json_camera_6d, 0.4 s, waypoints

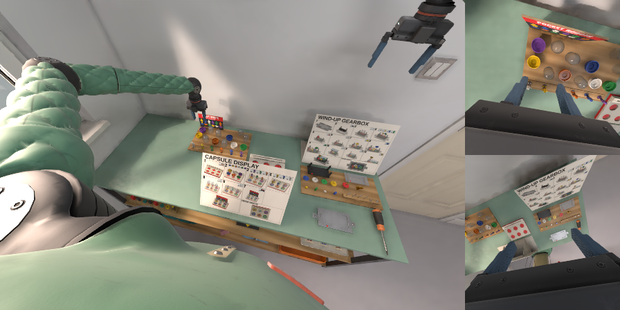R 530 -296 530, 0 61 79, 93 29 -23, 110. L -206 -229 996, 0 61 79, 97 20 -15, 57. Base. Head 22 52. Camera 836, 0 -61 -79
{"right": {"position": [0.530, -0.296, 0.530], "rotation": [0.375, -0.736, 0.564, 0.927, 0.295, -0.232], "gripper": 0.110}, "left": {"position": [-0.206, -0.229, 0.996], "rotation": [0.249, -0.765, 0.593, 0.969, 0.195, -0.154], "gripper": 0.057}, "base": [0.000, 0.000, 0.000], "head": [0.384, 0.906]}

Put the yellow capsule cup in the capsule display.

{"right": {"position": [0.530, -0.296, 0.530], "rotation": [0.375, -0.736, 0.564, 0.927, 0.296, -0.231], "gripper": 0.110}, "left": {"position": [-0.236, -0.177, 1.082], "rotation": [0.223, -0.775, 0.591, 0.975, 0.174, -0.138], "gripper": 0.057}, "base": [0.000, 0.000, 0.000], "head": [0.384, 0.906]}
